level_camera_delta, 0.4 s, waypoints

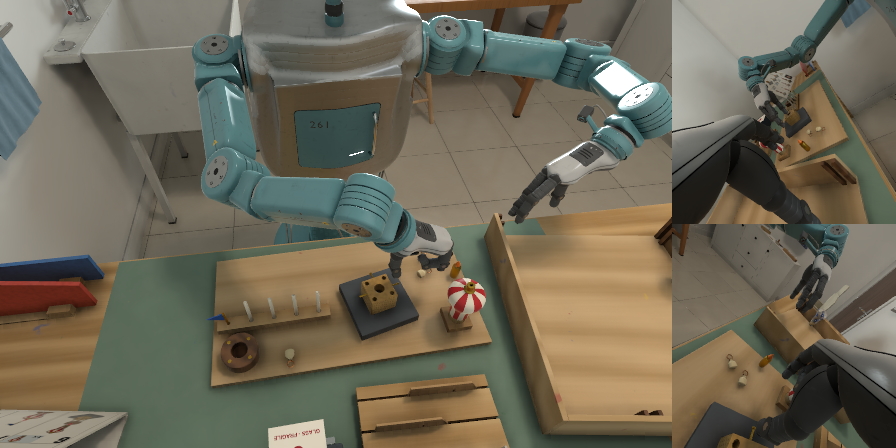R 138 568 385, 2 100 1, 99 -2 16, 42, tips 15 8 124, 15 85 125, 6 43 74. L 363 534 496, -23 97 -12, 84 26 47, 96, tips 15 12 123, 21 -106 124, 4 -106 125. Base. Camera 668, -1 76 65, 100 1 0

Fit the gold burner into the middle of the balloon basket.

R583510543499529497500t500500500i500500500m500500500 L500501500500500500500 B500500500
